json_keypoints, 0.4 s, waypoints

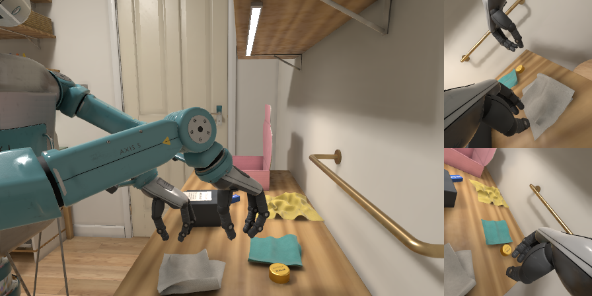R 639 -79 133, 0 0 -100, 86 51 0, 21, tips 15 29 125, 21 64 126, 4 65 125. L 485 18 64, 2 0 -100, -100 -7 -2, 20, tips 15 -29 124, 21 -65 125, 4 -64 125. Base. Camera 637 -543 378, -7 98 -19, 100 7 0
{"right": {"points": [639.5, -78.3, 252.8, 622.0, -88.9, 132.8, 656.9, -68.4, 132.7], "thumb": [15.0, 29.0, 124.7], "index": [21.1, 64.4, 125.5], "middle": [3.9, 64.6, 125.3]}, "left": {"points": [482.5, 17.3, 184.5, 464.7, 16.1, 64.1, 504.7, 19.0, 64.9], "thumb": [15.4, -29.3, 124.4], "index": [21.3, -64.5, 125.5], "middle": [3.9, -64.2, 125.3]}, "base": [0.0, 0.0, 0.000]}

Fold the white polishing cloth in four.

{"right": {"points": [639.6, -78.2, 252.8, 622.1, -88.8, 132.8, 656.9, -68.4, 132.7], "thumb": [15.0, 29.1, 124.7], "index": [21.0, 64.6, 125.5], "middle": [3.9, 64.4, 125.2]}, "left": {"points": [499.4, 51.1, 242.0, 480.1, 50.8, 121.9, 520.1, 51.1, 122.2], "thumb": [15.3, -28.7, 124.3], "index": [21.4, -64.8, 125.6], "middle": [3.9, -64.8, 125.3]}, "base": [-0.1, 0.0, 0.000]}
